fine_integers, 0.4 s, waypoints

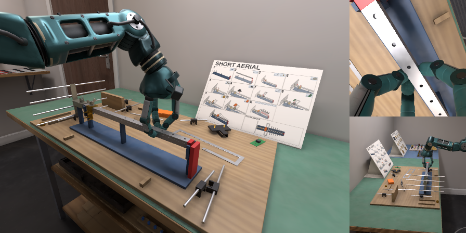R 534 -107 110, 1 0 -100, -51 86 -1, 9, tips 0 -5 152, 23 13 152, -6 3 152. Base. Camera 210 -362 315, 78 50 -38, 56 -83 5
53370,-10689,11039,-8311,30252,-75,902,0,-541,15240,2256,1303,15199,-603,348,15177,0,0,0

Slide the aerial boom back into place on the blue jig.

53385,-11207,10983,-8303,30276,-234,2073,0,1920,13480,-798,-450,13243,2251,-1304,12622,-28,-1,-3
